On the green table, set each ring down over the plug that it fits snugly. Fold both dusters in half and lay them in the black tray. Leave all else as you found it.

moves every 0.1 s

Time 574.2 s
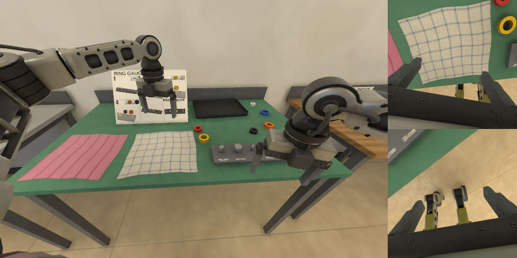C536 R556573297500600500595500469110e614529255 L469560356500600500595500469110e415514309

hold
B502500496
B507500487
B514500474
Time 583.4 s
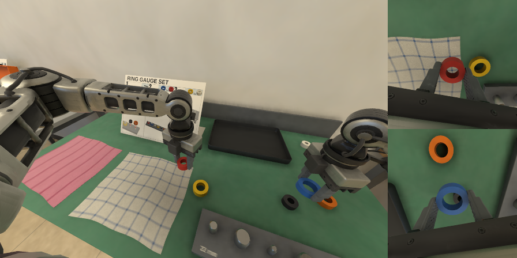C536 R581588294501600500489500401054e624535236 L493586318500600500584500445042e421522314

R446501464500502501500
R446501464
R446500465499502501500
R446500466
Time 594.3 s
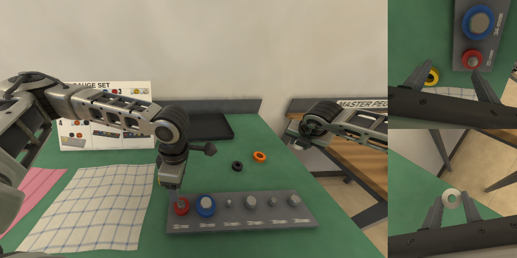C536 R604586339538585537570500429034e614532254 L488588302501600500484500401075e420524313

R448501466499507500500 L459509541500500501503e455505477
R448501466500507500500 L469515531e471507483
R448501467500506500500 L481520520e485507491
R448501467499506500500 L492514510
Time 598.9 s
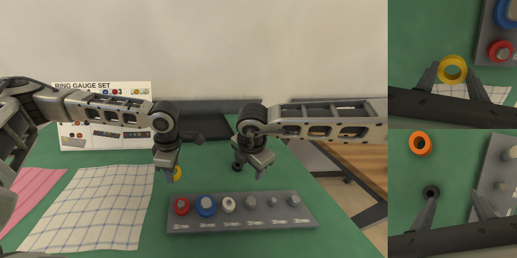C536 R550588316524597511545499411067e594517272 L487589311500600500487500401050e413526310

R539501543495500511500 L559492482500498500500e560492525
R538503542494499511505 L560498481500498500500e563497520
R537505542495499511500 L560499481500498499500e564499513
R531511535495500510500 L560500481499497499500e562501507
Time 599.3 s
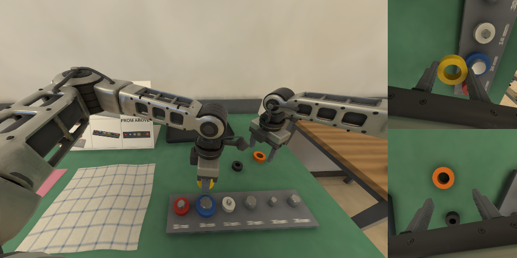C536 R567589334507600503545500411072e598523270 L513588302499600500490500401050e441523318

R520518524496500508500 L560500481e562502501
R510518513498499505500 L561500481500498499500e562502495
L561501481500498499500e561502489
R500501501500500500503 L556501482500498499500
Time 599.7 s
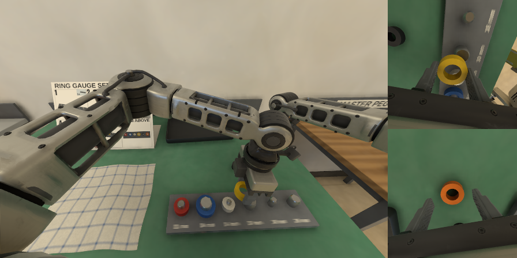C536 R571595339500600500545500411072e595529272 L540588293499600499493499400050e469524316

L549501485501498499500
L535501490
L516500496
hold
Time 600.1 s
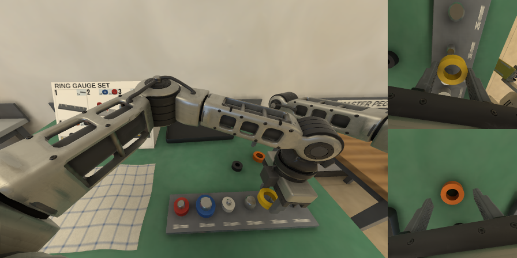C536 R571595339500600499545499411075e595529273 L552588289500600500495500400050e484525310

hold
hold
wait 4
L500500501
hold
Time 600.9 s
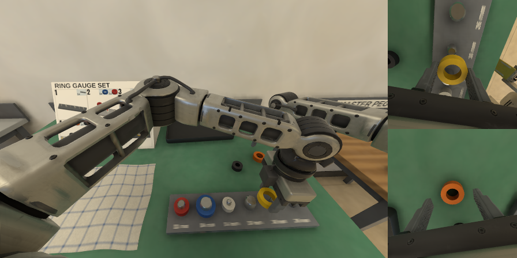C536 R571595339500600500545499411075e595529272 L552588290500600500495500400050e483525311

L500500501
hold
hold
R499511499 L489502500
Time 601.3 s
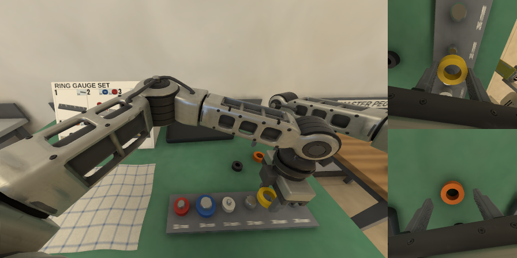C536 R571595339500600500545500411075e595529273 L551588290500600500495500400050e483525311

R498521498 L478503501
R498520499 L477503502
R499513500501500500460 L482503501
R500507500501500500460 L490506500
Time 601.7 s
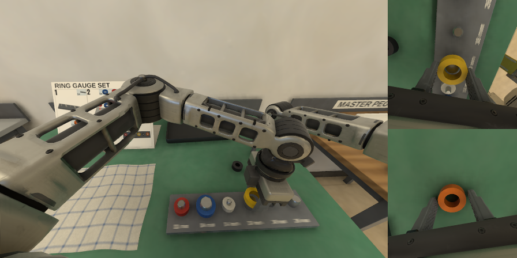C536 R571603339500600500545500411047e595533273 L543590291500600500495500400050e475526314

R500502500500500500460 L497509500
R500501500499500500490 L500513500
R500501500500500500490 L500516500e503505499
R500501500500500500490 L500516500
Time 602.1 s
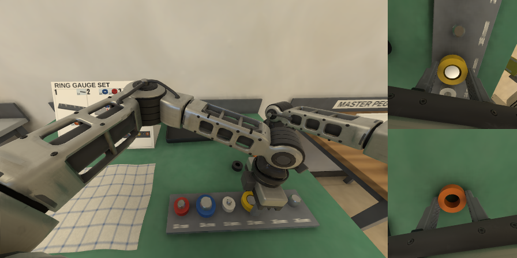C536 R571602339500600500545500411047e595532273 L542595291500600500495500400050e475527314

L500513501
L500507501
hold
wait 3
L500501500500500500515
